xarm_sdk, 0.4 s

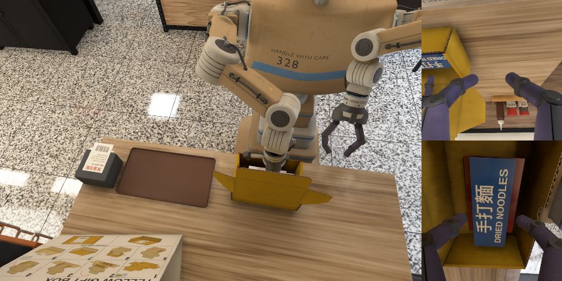R 443 -74 82, 0 6 -100, -100 0 0, 66, tips 0 -42 146, 0 41 146. L 366 111 153, 56 -4 -83, 6 100 -1, 36, tips 0 27 146, 0 -26 147. Base. Camera 792 -144 882, -48 -16 -86, -18 98 -8
right.set_servo_cartesian([443.2, -74.0, 81.7, -179.9, 3.2, -90.1])
right.set_gripper_position(445)
right.move_thumb(0.0, -41.6, 145.5)
right.move_index(0.0, 41.1, 146.2)
left.set_servo_cartesian([365.9, 111.5, 153.5, -179.2, 34.2, 177.0])
left.set_gripper_position(243)
left.move_thumb(0.0, 26.7, 146.2)
left.move_index(0.0, -25.9, 146.7)
base.move(0.0, 0.0, 0.0)

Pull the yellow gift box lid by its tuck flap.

right.set_servo_cartesian([433.8, -74.0, 130.6, -180.1, 3.1, -90.1])
right.set_gripper_position(448)
right.move_thumb(0.0, -42.5, 145.5)
right.move_index(0.0, 42.3, 146.2)
left.set_servo_cartesian([365.9, 111.5, 153.4, -179.3, 34.2, 177.0])
left.set_gripper_position(248)
left.move_thumb(0.0, 27.3, 146.4)
left.move_index(0.0, -26.2, 146.8)
